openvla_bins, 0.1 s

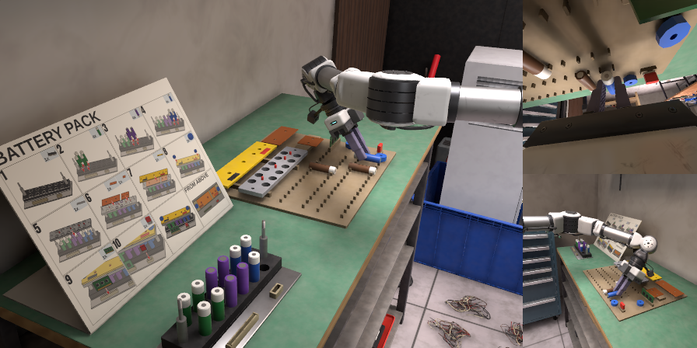R 249 -51 1246, 51 85 14, 46 -41 79, 17. Base. Camera 557, 0 -89 -45

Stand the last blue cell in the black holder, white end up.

127 121 124 128 128 128 21 128 128 128
